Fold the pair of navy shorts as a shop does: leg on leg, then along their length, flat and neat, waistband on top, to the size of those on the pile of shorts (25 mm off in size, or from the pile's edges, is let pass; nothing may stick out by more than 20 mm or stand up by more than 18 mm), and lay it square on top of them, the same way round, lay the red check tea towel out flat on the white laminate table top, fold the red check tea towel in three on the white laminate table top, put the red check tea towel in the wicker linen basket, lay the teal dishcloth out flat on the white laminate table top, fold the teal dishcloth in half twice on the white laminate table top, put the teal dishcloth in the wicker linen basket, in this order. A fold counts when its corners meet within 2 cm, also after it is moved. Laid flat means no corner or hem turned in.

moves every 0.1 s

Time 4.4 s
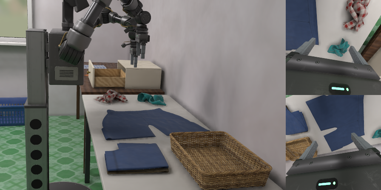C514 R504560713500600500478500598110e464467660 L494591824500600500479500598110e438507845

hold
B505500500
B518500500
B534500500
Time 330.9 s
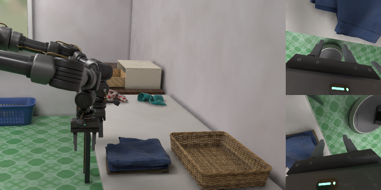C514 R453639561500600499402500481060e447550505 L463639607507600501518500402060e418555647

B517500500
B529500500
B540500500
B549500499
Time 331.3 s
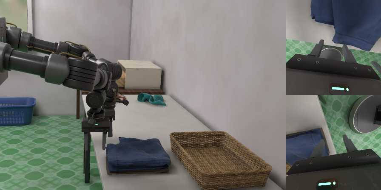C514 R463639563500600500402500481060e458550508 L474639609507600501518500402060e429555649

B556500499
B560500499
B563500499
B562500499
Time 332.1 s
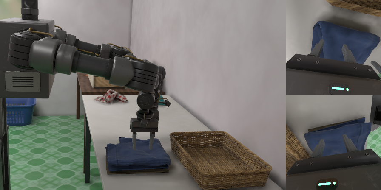C514 R514639573500600499402500481060e506550517 L525639619506600501518500402060e477555659

B526500499
B514500500
L497498499
hold
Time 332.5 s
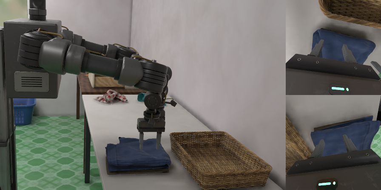C514 R520639574500600499402500481060e513550518 L530639620506600501518500402060e485555660

hold
hold
hold
R501502501 L501503501
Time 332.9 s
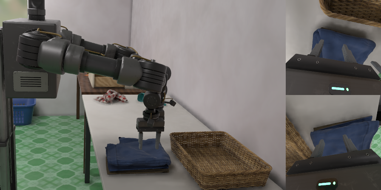C514 R519639574500600499402500481060e513550518 L530639620507600501518500402060e484555660

R499504501e500497503 L500503501e501498500
R498506502e500496504 L499505502e501497500
R498507503e500498505 L500507502e500499499
R499510503e499503504 L501511503e499503499
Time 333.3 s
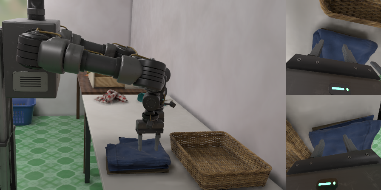C514 R518641575500600499402500481060e513549520 L530641620507600501518500402060e485555660

R499512502500499500500 L501512503
R499512501 L500512501
R499512501 L499512500
R500513501501500500500 L499513500
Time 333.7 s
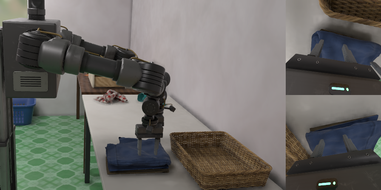C514 R518647576500600500402500480060e512552521 L530647621507600501518500402060e484557659

R500514500 L500514500
R500514499 L500514500
R500512500 L500512500
R499510500 L500510500
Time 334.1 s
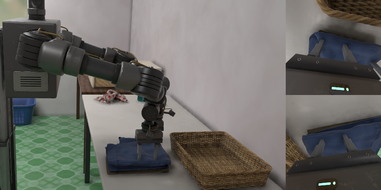C514 R518652576500600500402500480060e511556522 L530652621507600501518500402060e483561657

R499509500 L500509500
R500507500 L500507500
R500505500 L500505500
R500503500 L500503500
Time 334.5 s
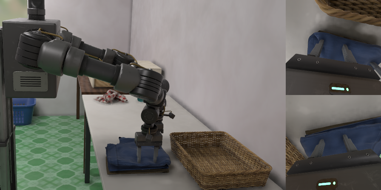C514 R518656576500600500402500480060e510558522 L530656621507600501518500402060e483562656

hold
hold
R500496500 L500496500
R500491500 L500491500
R501486500 L500485500
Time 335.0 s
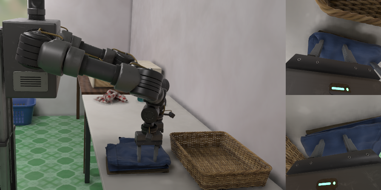C514 R518654576500600500402500480060e511558522 L530654621507600501518500402060e483562657

R500482500 L500482500
R500480500 L500481500
R499481500 L500481500
R500484500 L500484500
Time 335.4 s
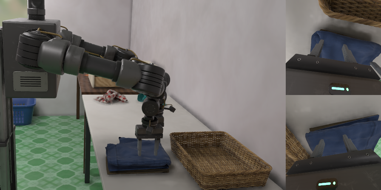C514 R518646576500600500402500480060e512553520 L530646621507600501518500402060e484557659

R500488500 L500488500e502488503
R500494500
L500497500
R500500500
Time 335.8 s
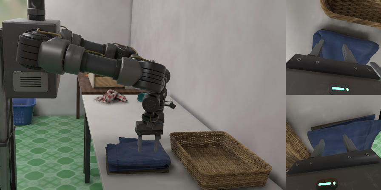C514 R518643576500600500402500480060e512551520 L530643621507600501518500402060e485554660

L500500500
R499500500e501495503
R495500499e501494501 L501500495
R491499499e501495500 L502499490500500499500
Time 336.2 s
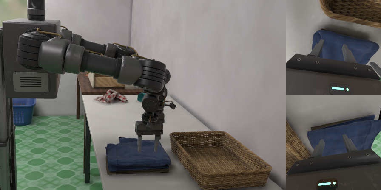C514 R517643576500600500402500480060e513550520 L530643621507600501518500402060e485554659

R488500497e501494500 L502500486501500498500
R485500496e501495499 L503500483501500498500
R482500496 L504500481501500497500
R480500496 L505500480501500497500
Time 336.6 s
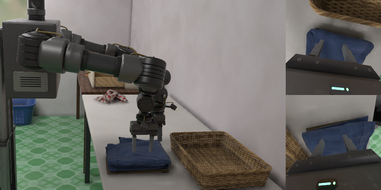C514 R512643575500600500402500480060e513548520 L531643615509600502518501402060e486554654

R478500496 L505500477500500497500
R477500496 L505500476500500496500
R477500496e500498502 L505500476501500496500
R478500496e501491504 L505500476501501496500
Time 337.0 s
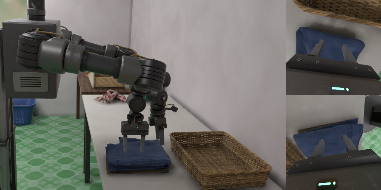C514 R502643573500600500402500480060e513549519 L534643604515599503518501402060e486555645

R478501496e500495506 L505500477501501496500
R479502495 L505500478501500496500
R482501496 L505500481501500496500
R485501497 L504501483501500495500
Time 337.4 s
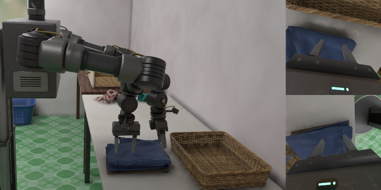C514 R493643571500600500402500480060e513548520 L536643594521598505517501401060e486555636

R488501499 L503501487501500495500
R492502500 L503501492501501495500
R495502500 L502501495
R498503500 L500502497
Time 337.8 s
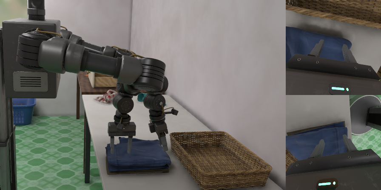C514 R489644571500600500402500480060e513549521 L537644590527596506516501401060e486556633

R499505500 L500504498
R499507500 L500506498
R499508500 L500508498
R499509501 L500509498
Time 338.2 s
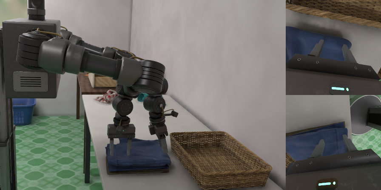C514 R489646571500600500402500480060e512552521 L537646589527596506516501401060e485557632

R499510501 L500509499
R499510500 L500509499
R499510500 L500510499
R500510500 L500510499
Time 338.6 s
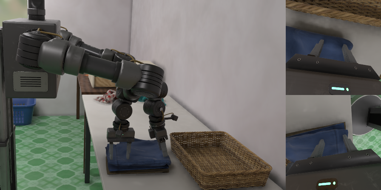C514 R489651571500600500402500480060e511555522 L537650589527596506516501401060e484560630

R500509500 L499509500
R500508500 L500509500
R500508500 L500508500
R500508500 L500507500
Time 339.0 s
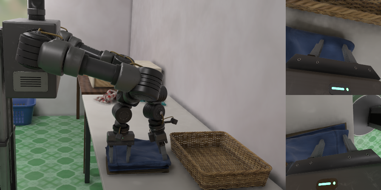C514 R489655571500600500402500480060e511558521 L537654589527596505516501401060e484562628

R499506500 L500506500
R499505500 L499505500
hold
L500502500
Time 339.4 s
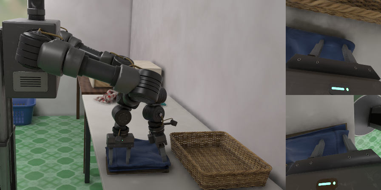C514 R488657571500600500402500480060e510560522 L537656589527596506516501401060e483563628

hold
hold
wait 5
R499495499 L499495501
R499489498 L498489502
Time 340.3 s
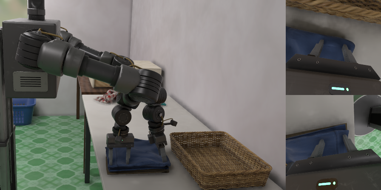C514 R488656571500600500402500480060e510559521 L536655589527596506516501401060e483563628

R498482498e504484500 L497484502
R497478497 L496480503
R497477497 L496478503
R497478497 L496479503
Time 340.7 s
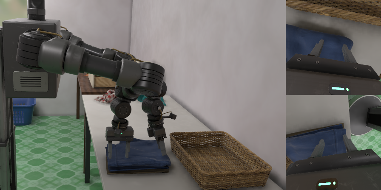C514 R487649570500600500402500480060e512552521 L535648590527596505516501401060e485559633

R497481498 L497482502
R498485498 L498486502
R499492499 L499493501
hold
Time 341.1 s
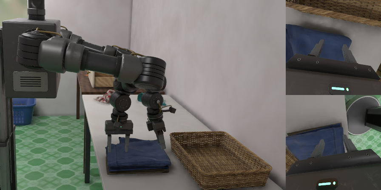C514 R486642569500600500402500480060e513548520 L534641591527596505516501401060e486555636

R500500500
hold
hold
hold
R500499497 L496499504
